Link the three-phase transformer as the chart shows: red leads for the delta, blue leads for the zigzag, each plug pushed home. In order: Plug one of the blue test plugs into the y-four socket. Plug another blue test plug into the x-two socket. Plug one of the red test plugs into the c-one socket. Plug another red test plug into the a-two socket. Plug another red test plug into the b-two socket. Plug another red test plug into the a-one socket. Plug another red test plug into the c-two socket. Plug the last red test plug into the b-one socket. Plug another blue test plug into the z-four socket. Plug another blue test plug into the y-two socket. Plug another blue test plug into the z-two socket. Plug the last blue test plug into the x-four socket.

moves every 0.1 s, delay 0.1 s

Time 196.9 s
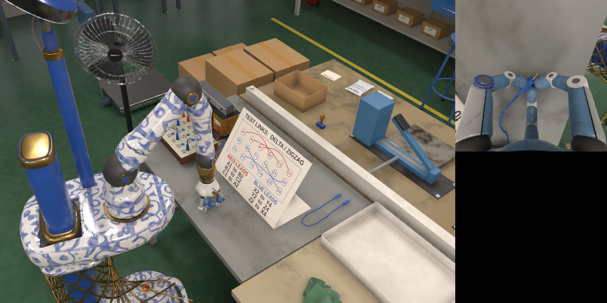C540 R481836561501600499400501495011t500484632i512508632m492506632e468693549

R495469507501500499500e478476485
R490466516503500498500e469475491
R483467528504499496500e465476497
R476473538505499496500e465481504
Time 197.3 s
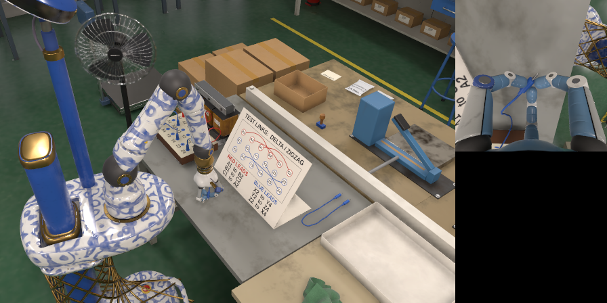C540 R479824564503600502400503495011t500484632i512508632m491506632e458684544

R472479547506499496500
R469485552506499498500i496494496m500495498
R468489554504499500500
R468494554501499503500
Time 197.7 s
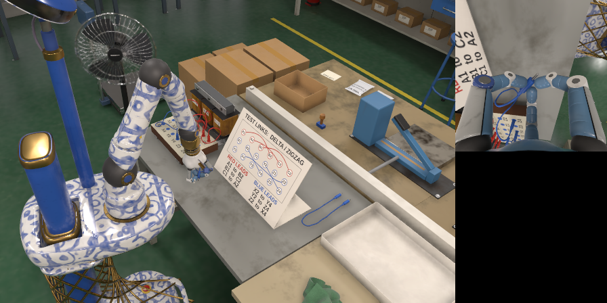C540 R468814582509599509401509494011t500484632i512508632m491506632e444678548

R468500554498499504500
R471506551495499505500
R475511544494499505500
R482516532495499504500e501520531
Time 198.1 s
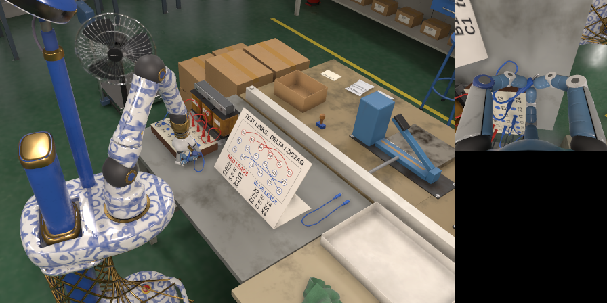C540 R455814604504600506400504492011t500484633i512507631m490505632e440681560

R488518521497499503500
R494514510i498495497
R499509503
R501505500
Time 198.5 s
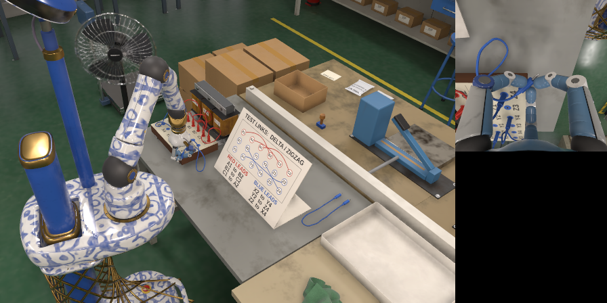C540 R450820614499600500400499491011t500484633i512507631m490505632e441689570

hold
hold
hold
hold
